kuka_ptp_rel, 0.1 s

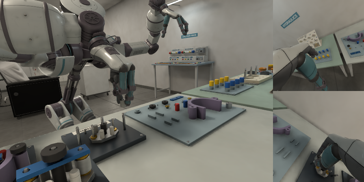R joints 146 72 -107 133 -118 82 -99, 634 -305 108, 1 1 -100, 95 -31 1, 6, tips 22 40 153, 24 76 155, 9 56 79. L joints 123 79 -43 126 90 -102 44, 539 380 347, 0 0 -100, -100 0 0, 119, tips 22 14 152, 30 -130 154, 6 -130 154. Torso joints 334. Camera 941 -677 241, -55 80 -23, 83 55 -7

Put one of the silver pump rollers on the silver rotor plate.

R: PTP_REL {A1 0.50, A2 3.53, A3 0.11, A4 0.26, A5 0.13, A6 -0.47, A7 -2.91}
R: GRIP(0.0)
L: PTP_REL {A1 -0.03, A2 0.06, A3 0.00, A4 0.02, A5 0.02, A6 0.06, A7 -0.03}
